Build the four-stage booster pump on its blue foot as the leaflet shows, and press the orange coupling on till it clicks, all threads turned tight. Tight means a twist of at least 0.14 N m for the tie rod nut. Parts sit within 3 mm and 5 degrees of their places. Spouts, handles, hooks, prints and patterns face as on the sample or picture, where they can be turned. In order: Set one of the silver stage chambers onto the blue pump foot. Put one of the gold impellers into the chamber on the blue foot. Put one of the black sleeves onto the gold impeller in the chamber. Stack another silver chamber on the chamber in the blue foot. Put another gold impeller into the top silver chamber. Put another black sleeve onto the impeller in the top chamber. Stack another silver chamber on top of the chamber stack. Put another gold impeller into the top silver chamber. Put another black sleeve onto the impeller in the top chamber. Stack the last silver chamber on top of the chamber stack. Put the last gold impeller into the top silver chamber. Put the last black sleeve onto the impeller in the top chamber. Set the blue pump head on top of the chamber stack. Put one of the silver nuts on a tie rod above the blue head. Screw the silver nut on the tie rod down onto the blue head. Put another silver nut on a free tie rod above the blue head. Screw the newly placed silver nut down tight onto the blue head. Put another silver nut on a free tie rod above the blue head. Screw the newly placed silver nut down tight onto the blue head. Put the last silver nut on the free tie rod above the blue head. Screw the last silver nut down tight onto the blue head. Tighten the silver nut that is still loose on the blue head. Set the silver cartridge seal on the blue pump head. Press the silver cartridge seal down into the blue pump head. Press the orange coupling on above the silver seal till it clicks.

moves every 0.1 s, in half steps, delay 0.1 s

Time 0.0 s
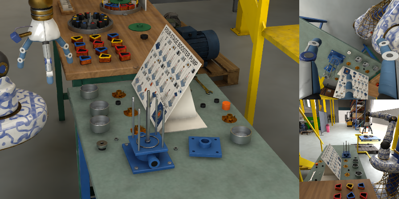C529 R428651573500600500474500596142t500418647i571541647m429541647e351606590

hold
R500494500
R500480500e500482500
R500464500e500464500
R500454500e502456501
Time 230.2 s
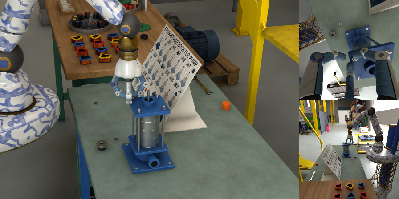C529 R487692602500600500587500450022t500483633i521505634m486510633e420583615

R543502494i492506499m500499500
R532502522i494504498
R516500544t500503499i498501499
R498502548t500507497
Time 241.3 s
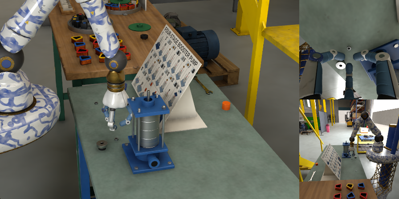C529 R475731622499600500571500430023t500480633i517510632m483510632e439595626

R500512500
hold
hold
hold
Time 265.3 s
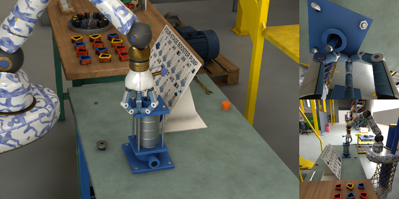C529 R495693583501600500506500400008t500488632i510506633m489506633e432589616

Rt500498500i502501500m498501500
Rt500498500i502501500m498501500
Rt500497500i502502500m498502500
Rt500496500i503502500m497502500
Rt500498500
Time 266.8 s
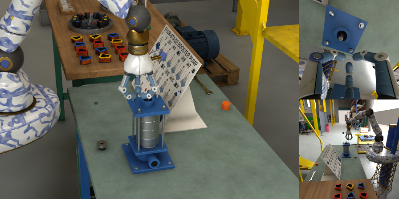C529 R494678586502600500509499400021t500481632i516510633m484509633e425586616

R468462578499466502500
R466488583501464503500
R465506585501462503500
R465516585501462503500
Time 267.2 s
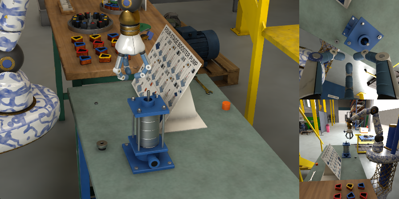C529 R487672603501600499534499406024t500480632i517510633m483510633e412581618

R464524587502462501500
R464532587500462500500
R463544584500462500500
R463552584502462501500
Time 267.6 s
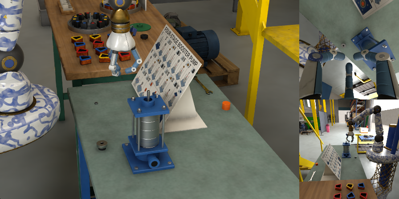C529 R479678622501600499560499420024t500480632i517510633m483510633e406579619

R466558583502464501500
R466560581502464501500
R466560581502464501500
R466560581502464501500
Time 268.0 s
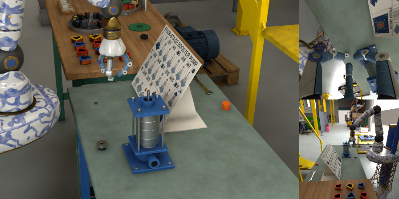C529 R471691641501600499580499440024t500480632i517510633m483510633e407580623

R466560581500464500500
R465562579500464500500
R464562581502464501500
R466560581502464501500
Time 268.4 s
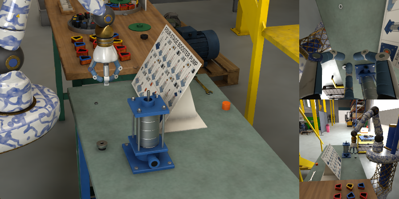C529 R463705659500600499594499465024t500480632i517510633m483510633e413583632

R469560580502464501500
R468560582502464501500
R466560581503464499500
R468560578503466499500
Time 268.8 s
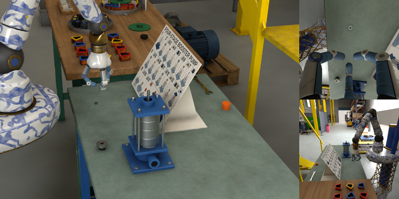C529 R456719677500600499600500492024t500480632i517510633m483510633e419589644

R477560558502474501500
R487558536502484501500
R495546515502492501500
R497530503
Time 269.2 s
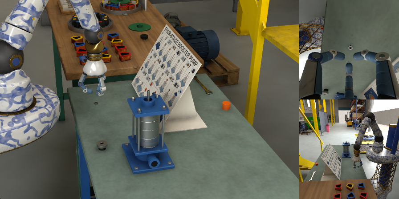C529 R451732688500600499600500509024t500480632i517510633m483510633e424598657

R500514500
hold
hold
hold
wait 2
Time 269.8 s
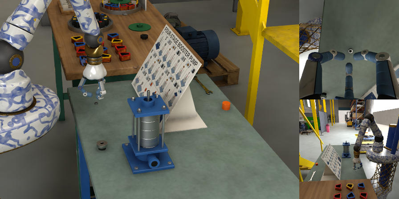C529 R451735688500600500600500510024t500480632i517510633m483510633e426600659

R500500500
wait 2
R500500500500504500500
R500502500500510500500
R501506503501516498500
R501508503501522498500
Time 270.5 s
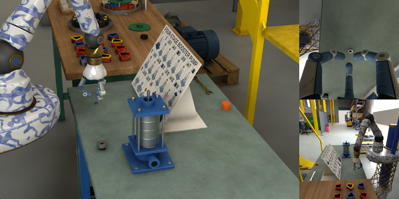C529 R451735689500600500600500505024t500480632i517510633m483510633e426601659

R501510503500528500500
R499512502500532500500
R499512504500530500500
R501512504500528500500
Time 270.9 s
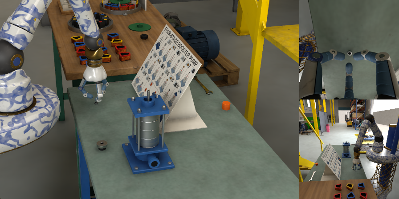C529 R451738689500600500599500483024t500480632i517510633m483510633e425602662

R501512503500524500500
R500514500500518500500
R500516500500510500500
R500518500
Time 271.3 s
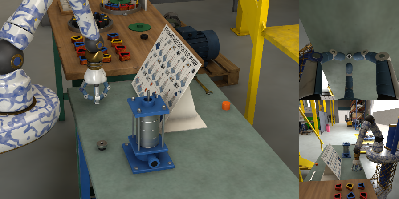C529 R451741690500600500595500467024t500480632i517510633m483510633e425605665

R500512500
hold
hold
hold
R499502502
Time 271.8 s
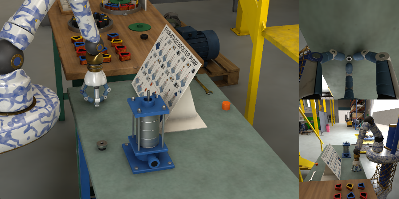C529 R451743690500600500594500467024t500480632i517510633m483510633e426606666

R499504502
R501506503
R502506501
R501506498
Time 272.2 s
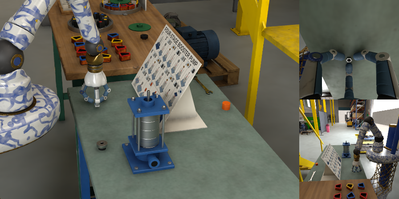C529 R451744690500600500594500467024t500480632i517510633m483510633e427607666

R500500500
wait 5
Rt500502500i499499500m502499500
Rt500505500i496497500m505498500
Rt500505500
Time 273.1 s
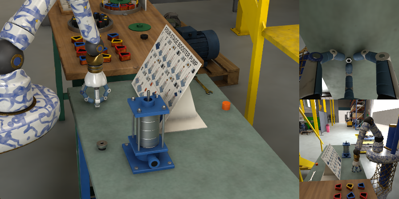C529 R452744690500600500594500467023t500481632i517510633m483509633e427607667

Rt500504500i496498500m505497500
Rt500504500i496498500m504497500
Rt500504500i496498500m504497500
Rt500501500i496498500m501500500
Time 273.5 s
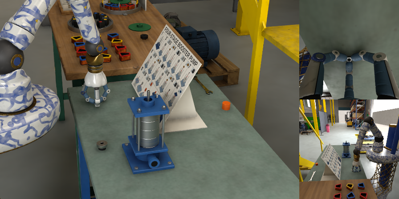C529 R452744690500600500594500467012t500486632i512507633m489507633e427607667

Rt500500499i498499498m503499498
Rt500502498i495497496m505497496
Rt500503497m506497495
hold
Rm504498497
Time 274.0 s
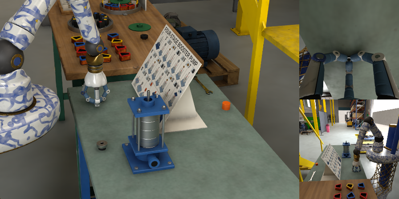C529 R452744690500600500594500467008t500487632i511506632m490506632e427607667

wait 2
R500484500
R501468498
R506454489500492500500
R512448479500482500500
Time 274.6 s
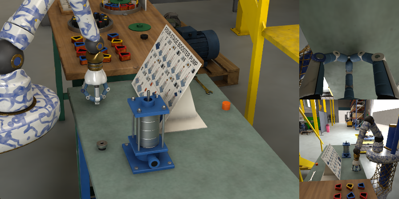C529 R452741690500600500594500467008t500487631i511506632m491506632e425605665

R520454467500474500500
R527464461500466500500
R530470458499464502500
R530470458499464502500
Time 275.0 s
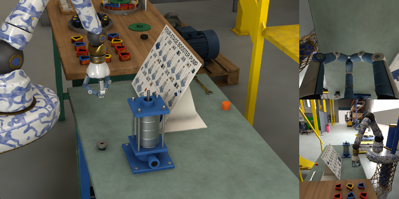C529 R456731684500600501599500486008t500487631i511506632m491506632e425598655

R531470456500464500500
R531470456498462499500
R530470458498462499500
R530470458500464500500
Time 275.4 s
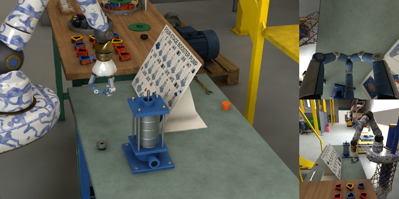C529 R463724674500600500599500514008t500487631i511506632m491506632e428594645

R531472456500464500500
R531470456500464500500i496498497m503497498
R530470458500464500500
R530470458500462500500
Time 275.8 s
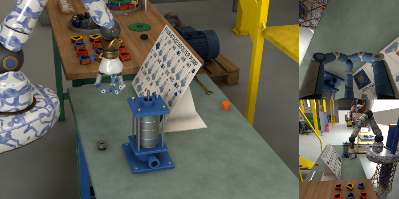C529 R470717664500600500591500541008t500487631i511506632m490505632e428590636

R530470458500462500500
R530470458500464500500
R531470456498464499500
R531472456498464499500
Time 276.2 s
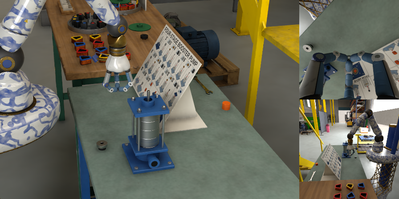C529 R476711655500600500576499565008t500487631i510506632m490505632e428588628

R531470456500464500500
R530470458500464500500
R530470458500462500500
R530472458500462500500
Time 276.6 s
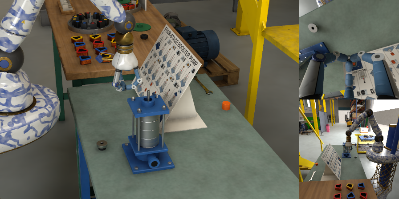C529 R483704645501600500555500583008t500487631i510506632m490505632e427587621

R531470456500464500500
R530470458500464500500
R530470458498462499500
R531472456498464499500
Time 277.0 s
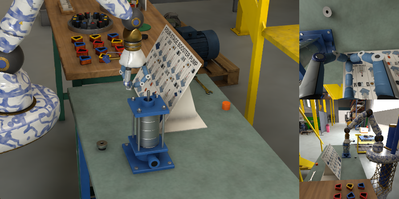C529 R490697635500600500529500596008t500487631i510506632m490505632e427586616

R531470456500464500500
R530470458500462500500
R530470458501462498500
R530472458501464498500
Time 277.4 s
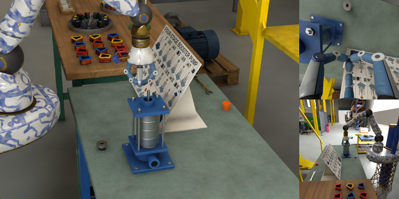C529 R497691626500600500501500600008t500487631i510506632m490505632e428587611

R531472456498464499500
R531470456498464499500
R530470458500464500500
R528472459500464500500i496497497
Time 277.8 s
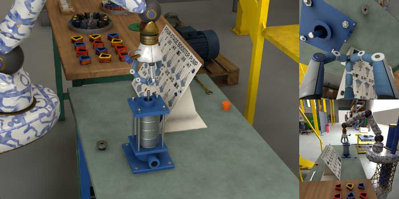C529 R503684616501600500473500596008t500487631i510506632m490505632e429588607

R526482465500470500500
R520492473498476499500
R512514485498486499500
R503534497
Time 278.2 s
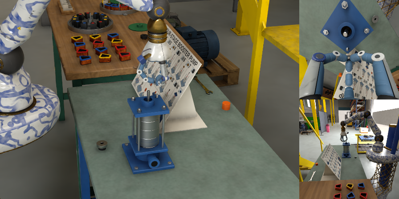C529 R509680608500600500452500588008t500487631i510506632m490505632e432590603

R500536500
R498528499
R498514499
hold
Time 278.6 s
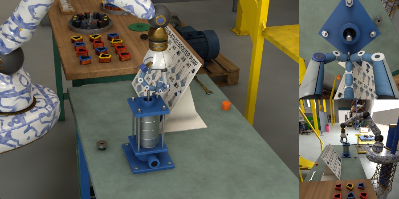C529 R509687607500600499450501587008t500487631i510505632m490505632e435592602

hold
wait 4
R500502500
R501504503
R501506503
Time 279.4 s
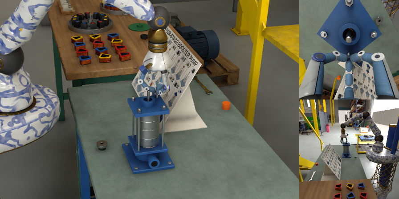C529 R509688608501600499450501587008t500487631i510505632m490505632e435592602

R502508501
R500508500
R500508500
R500508500
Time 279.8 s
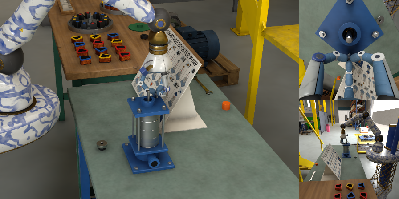C529 R509690608501600499450501587008t500487631i510505632m490505632e435592602

R500508500
R500506500
R500506500
R500506500
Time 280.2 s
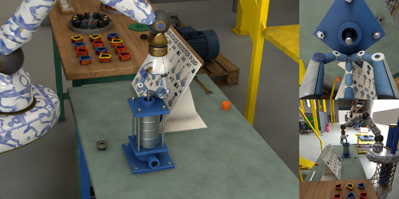C529 R509691608501600499450501587008t500487631i511505632m490505632e436593602

R500500500
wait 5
Rt500503499i497497498m502498499
Rt500501500i499499499m501499500
Rt500499500i501500500m499500500
Rt500498500i501501500m499501500
Rt500497500i502501500m498501500
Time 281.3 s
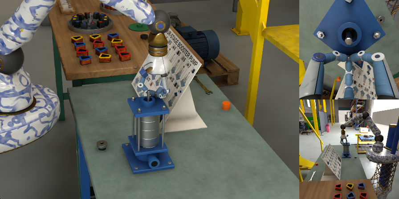C529 R509691608501600499450501587008t500487632i511505632m490505632e436593602

Rt500497500i503502500m497502500
Ri503502500m496502500
Rm497502500
Rt500499501i502502501m498502501
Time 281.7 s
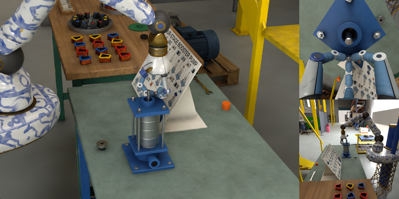C529 R509691608501600499450501587014t500483632i513507632m488506632e436593602

hold
Rm499501501
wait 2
R500500500
R501504498
R501506498
R500508500
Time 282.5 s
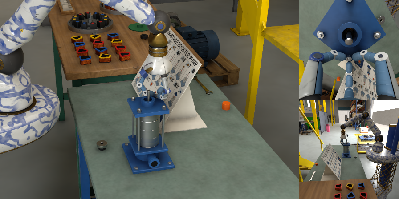C529 R509692608501600499450501587019t500482633i515509632m485508633e436593602

R500508500
R500508500
R500500500
hold
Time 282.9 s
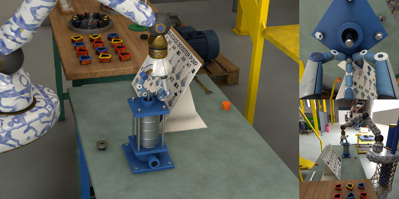C529 R509693608501600499450501587019t500483632i515509632m485508632e437593602

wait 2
Rm499501500
hold
R501498496
R509492486
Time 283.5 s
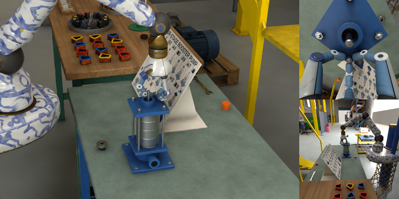C529 R509693608501600499450501587019t500483632i515509632m485509632e437593602

R516490480
R521496501
R520502526
R498502540i497501499
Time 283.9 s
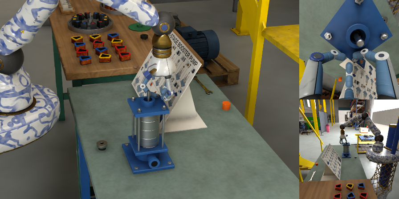C529 R513691606500600499450501587022t500482633i520507633m484509632e438595601

R476502538i491504499
R462502518i488507498
R462502486i494502499
R467504461501502503500i499500499
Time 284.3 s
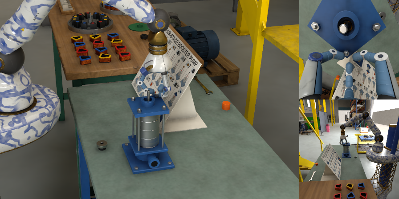C529 R510691612502600499449502586022t500478634i514509632m484509632e436593603

R486500457t500507497i501499500
R523498472
R543502486t500501500i501500501m502496499
R540502508t500499500m504494498
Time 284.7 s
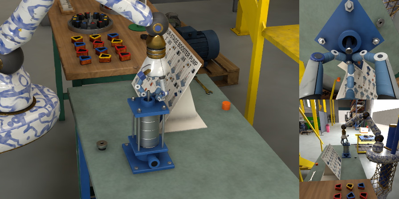C529 R509692605501600500450500587021t500484632i514508632m483515634e435592601

R523500532m503495499
R497500544t500499500m501498500
R477502541m499499500
R464502523i492509499
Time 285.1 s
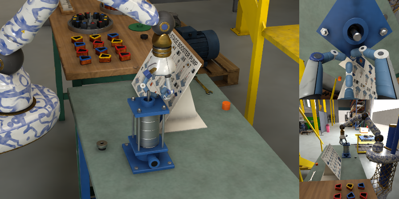C529 R511692609500600500450501587022t500482632i522502633m486508633e439595602

R462500493i494505498
R467502462t500504499i499501499
R485500454t500507497
R522500470t500504499i501499501
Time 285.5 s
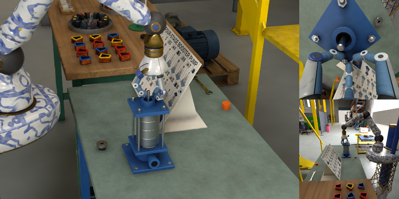C529 R506692607501600500450501587021t500481633i514510632m484510633e434591602

R542504483t500501500
R542502507t500499500m501492498
R526500528t500499500m502494498
R500500542m501499499
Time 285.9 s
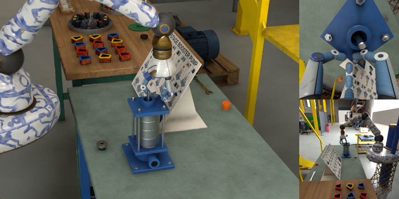C529 R513692606500600500450500587021t500483632i518507634m484509633e438595601

R479500541i495501498
R464500523i492505498m500501500
R460500492i494503498
R466502464i498502500
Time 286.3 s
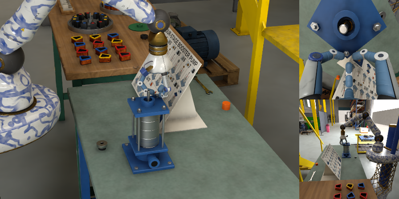C529 R510692612502600500450501586022t500478634i516508632m485508632e436593603

R482500455t500507497
R520500467
R543502481t500501500m500498500
R544502503
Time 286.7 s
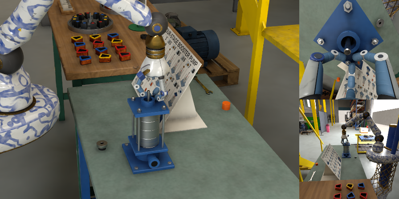C529 R508692605501600500450500587021t500483632i515509632m489519632e435592601

R532502524m497487500
R504502542t500499500m500496500
R480500544i496501499m500499500
R463500527i492508500
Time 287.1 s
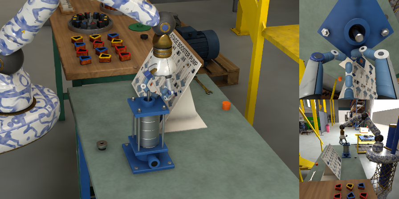C529 R512692608500600499451501587022t500483632i523500633m485508633e439595602

R460500500i491508499m500501500
R467504469i497502500
R481504457t500508497i501500500
R519500466i501499500
